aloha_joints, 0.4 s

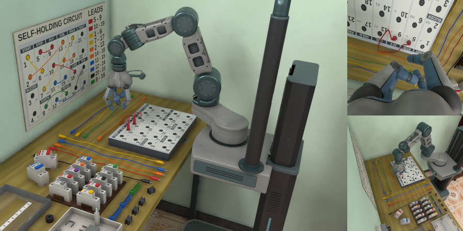R joints 35 -50 16 106 2 61 -49, 543 -11 119, -4 -3 -100, 48 88 -5, 0, tips 0 28 121, 20 0 157, 0 45 157, -20 0 157. Torso joints 587. Base. Camera -162 1314 870, 29 -83 -47, -93 -36 6
[0.613, -0.877, 0.285, 1.843, 0.043, 1.059, -0.847, 0.00, 0.000, 0.028, 0.121, 0.020, 0.000, 0.157, 0.000, 0.045, 0.157, -0.020, 0.000, 0.157, 0.587, 0.000, 0.000, 0.000]

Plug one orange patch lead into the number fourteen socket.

[0.460, -0.792, 0.551, 1.563, -0.065, 1.086, -1.086, 0.00, 0.000, 0.028, 0.121, 0.020, 0.000, 0.157, 0.000, 0.045, 0.157, -0.020, 0.000, 0.157, 0.587, 0.000, 0.000, 0.001]
